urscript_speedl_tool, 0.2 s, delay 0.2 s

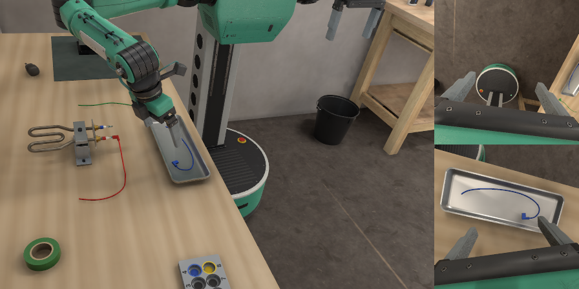R -64 566 772, 28 95 15, 69 -9 -71, 110. L 377 313 924, 0 100 0, -91 0 -41, 110. Camera 648, 8 61 79, 99 -13 0

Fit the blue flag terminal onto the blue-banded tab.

speedl(in_tool([0.024, 0.119, 0.090, 0.12, -0.12, 0.36]), a=5) # right
rq_move(147) # right
speedl(in_tool([0.000, 0.000, 0.000, 0.00, 0.00, 0.00]), a=5) # left
rq_move(0) # left
